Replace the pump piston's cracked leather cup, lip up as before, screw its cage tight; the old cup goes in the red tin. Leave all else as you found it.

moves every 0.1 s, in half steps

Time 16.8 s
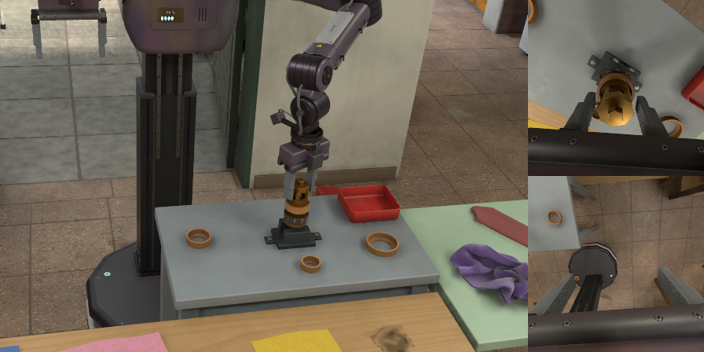C532 R423668611500600500403500474110e380599674 L545743615500600500576500564053e573652680

hold
L499498502500528500500
L499498502500574500500
L502498501498602499500
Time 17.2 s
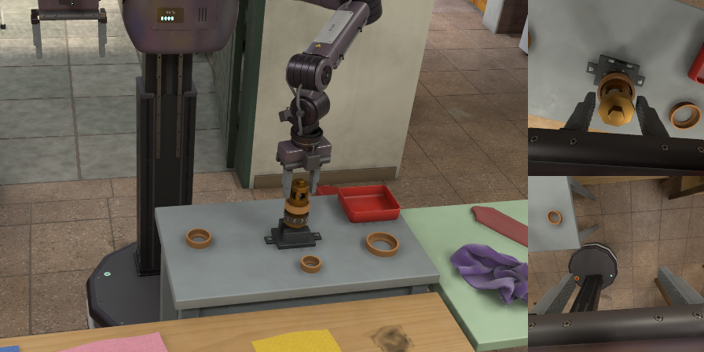C532 R423668611500600500403500474110e380599674 L545743615500600500595500532053e572651680

L500498503498608499500e491476496
L500498503500608500500
L500498503500608500500
L500498503500608500500e486478492
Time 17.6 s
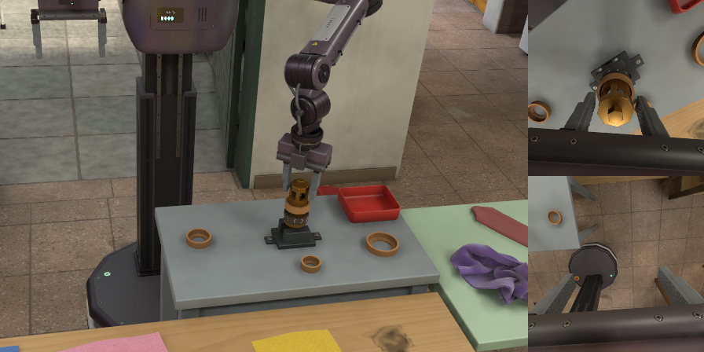C532 R423668611500600500403500474110e380599674 L545743615500600500588500452053e571647680

L499498502500608500500
L500498503500608500500
L499500504500608500500e492492497
L500498503498608499500e495500496
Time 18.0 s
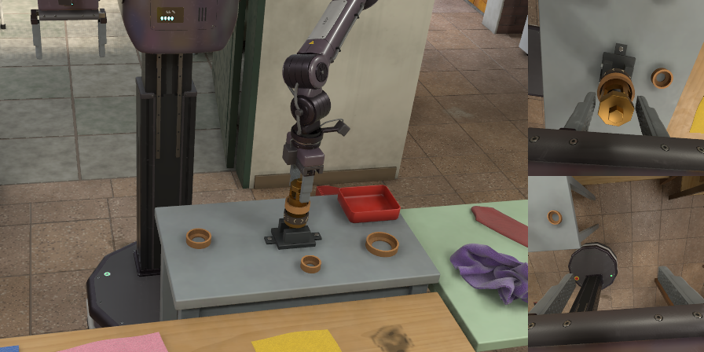C532 R423668611500600500403500474110e380599674 L545743615500600500523500403053e569642679

L500500503498608499500
L500498503500608500500e496506495
L500498503500608500500
L500500503500608500500e495506494
